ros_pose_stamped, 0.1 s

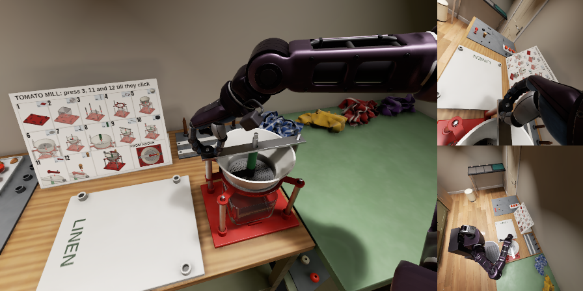R 437 -76 252, 0 0 -100, 53 85 0, 22, tips 12 22 104, 20 57 105, 6 57 105, -8 34 56, -18 33 50. Base. Head -14 41. Camera 134 -23 530, 73 -18 -66, -24 -97 0
pose: {position: {x: 0.4369, y: -0.0757, z: 0.2520}, orientation: {x: -0.276, y: -0.961, z: 0.000, w: 0.001}}
gripper: {position: 0.0224}
thumb: {thumb_x: 0.0119, thumb_y: 0.0217, thumb_z: 0.1045}
index: {index_x: 0.0203, index_y: 0.0566, index_z: 0.1053}
middle: {middle_x: 0.0057, middle_y: 0.0567, middle_z: 0.1052}
ring: {ring_x: -0.0079, ring_y: 0.0342, ring_z: 0.0558}
little: {little_x: -0.0181, little_y: 0.0329, little_z: 0.0500}
base: {forward: 0.0000, left: 0.0000, turn_left: 0.000}
head: {pan: -0.244, tilt: 0.715}

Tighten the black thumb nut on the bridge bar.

pose: {position: {x: 0.4354, y: -0.0753, z: 0.2529}, orientation: {x: -0.470, y: -0.883, z: 0.004, w: 0.001}}
gripper: {position: 0.0045}
thumb: {thumb_x: 0.0149, thumb_y: 0.0467, thumb_z: 0.0955}
index: {index_x: 0.0183, index_y: 0.0436, index_z: 0.1013}
middle: {middle_x: 0.0047, middle_y: 0.0457, middle_z: 0.1002}
ring: {ring_x: -0.0079, ring_y: 0.0342, ring_z: 0.0529}
little: {little_x: -0.0171, little_y: 0.0329, little_z: 0.0480}
